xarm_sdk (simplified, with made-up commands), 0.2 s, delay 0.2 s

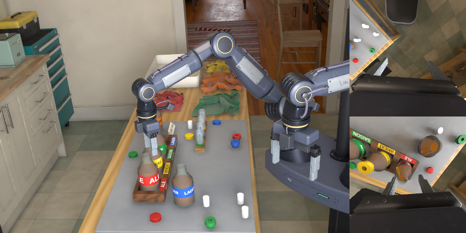R 524 -419 1075, 1 0 -100, 27 96 0, 58. L 429 120 1189, 0 0 -100, 0 100 0, 110. Base. Camera 1246 708 1829, -54 -72 -43, -77 63 -9
right.set_servo_cartesian([523.8, -418.7, 1075.3, 180.0, 0.3, 164.6])
right.set_gripper_position(450)
left.set_servo_cartesian([429.1, 119.6, 1188.9, 179.9, -0.1, -180.0])
left.set_gripper_position(850)
base.move(0.0, 0.0, 0.0)

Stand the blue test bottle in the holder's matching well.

right.set_servo_cartesian([488.9, -339.1, 1068.6, 179.9, 0.2, 164.6])
left.set_servo_cartesian([429.2, 120.1, 1188.9, 180.0, 0.0, -180.0])
base.move(0.1, 0.1, 0.0)
